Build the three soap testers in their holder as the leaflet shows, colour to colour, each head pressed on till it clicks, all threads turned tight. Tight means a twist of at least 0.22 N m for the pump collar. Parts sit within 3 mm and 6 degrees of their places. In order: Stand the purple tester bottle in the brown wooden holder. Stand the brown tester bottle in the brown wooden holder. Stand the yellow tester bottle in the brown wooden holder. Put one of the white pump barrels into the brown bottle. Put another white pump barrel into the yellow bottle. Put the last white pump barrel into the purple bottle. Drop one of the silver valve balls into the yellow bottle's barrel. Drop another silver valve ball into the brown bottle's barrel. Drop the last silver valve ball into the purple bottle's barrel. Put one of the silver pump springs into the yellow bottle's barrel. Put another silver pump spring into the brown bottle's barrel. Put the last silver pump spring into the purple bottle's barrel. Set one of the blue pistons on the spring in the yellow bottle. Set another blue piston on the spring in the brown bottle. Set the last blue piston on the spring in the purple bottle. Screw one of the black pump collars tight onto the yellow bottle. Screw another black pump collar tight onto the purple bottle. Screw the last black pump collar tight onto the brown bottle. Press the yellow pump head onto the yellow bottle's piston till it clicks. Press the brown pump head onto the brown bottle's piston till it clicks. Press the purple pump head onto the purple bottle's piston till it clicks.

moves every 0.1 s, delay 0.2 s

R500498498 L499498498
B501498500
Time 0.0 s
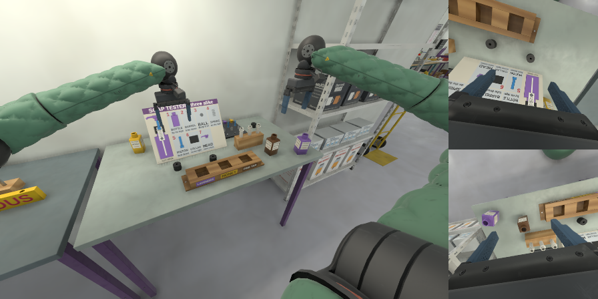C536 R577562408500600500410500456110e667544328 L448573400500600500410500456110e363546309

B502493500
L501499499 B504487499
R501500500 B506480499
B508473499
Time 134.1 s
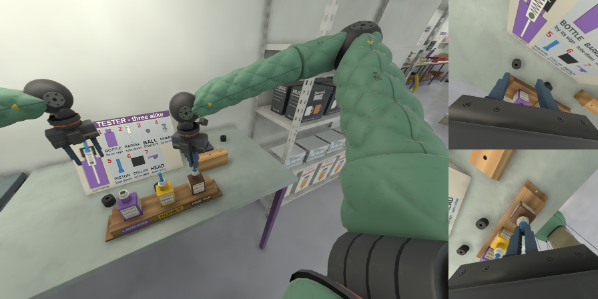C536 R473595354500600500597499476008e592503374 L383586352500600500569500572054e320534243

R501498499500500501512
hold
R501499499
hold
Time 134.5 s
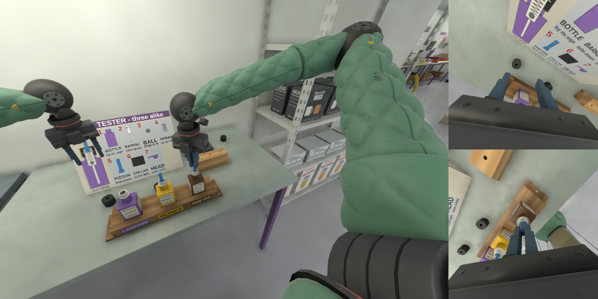C536 R473594354500600500597500476009e593503374 L383586352500600500569500572054e320534243

R500497499
R500487499
R501477503501498500500
R500479520501490500500e501499499
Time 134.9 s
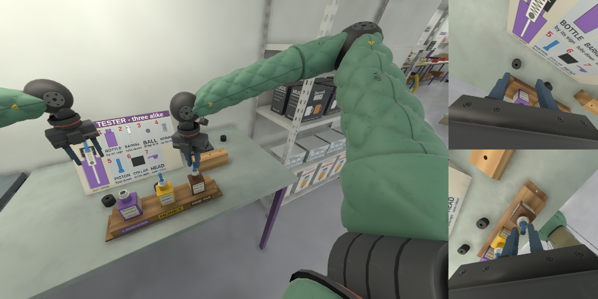C536 R473594354500600500597500476020e593503374 L383586352500600500569500572054e319534243

R497487540500481500500e500509504
R495499556500476500500e498519510
R496508562500473500500e495524512
R496512562500472500500e492524513
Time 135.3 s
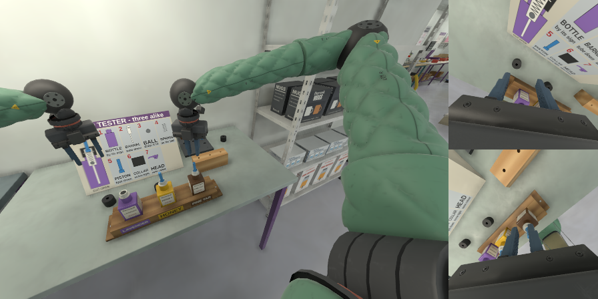C536 R472587363500600500600500490020e595502373 L383586352500600500569500572054e319534243

R496513561500472500500e489524513
R496513561501472500500e486523513
R496514560501472500500e483522513
R495515561501472501500e480523514
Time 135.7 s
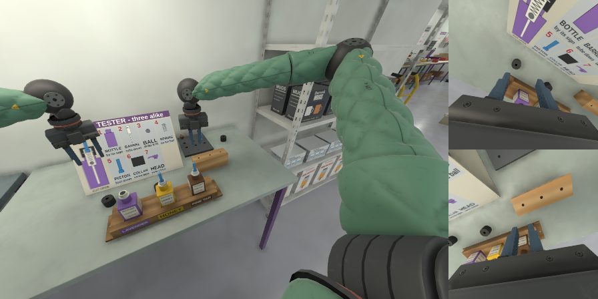C536 R470592388500600499595500530020e594511377 L383587352500600500569500572054e319534242

R495516560501473501503e478524514
R496517559501473500500e475523513
R495517560501473500500e472524513
R495517561501472500500e468524513
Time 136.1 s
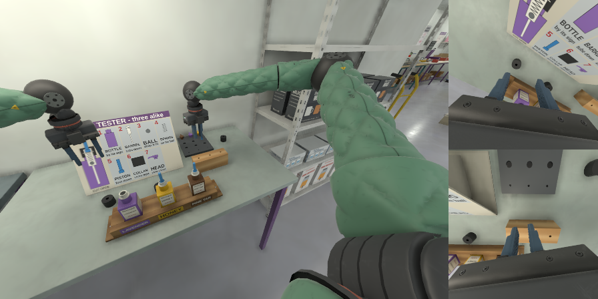C536 R468599417500600499573501568023e589520381 L383587352500600500569500572054e319534242

R495518559501473501500e466525513
R496519558501473501500e463527513
R495520557501474500500e458528512
R496521552501477500500
